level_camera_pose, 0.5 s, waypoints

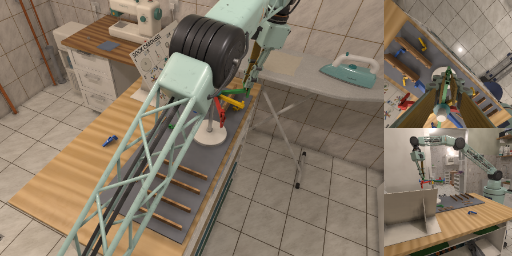R 241 597 847, -16 98 -7, 20 -3 -98, 14. Base. Camera 1726, 2 72 70, 100 -3 0
R560649462484598493520497402014 B500500500

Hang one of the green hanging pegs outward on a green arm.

R560651462484598493520497402000
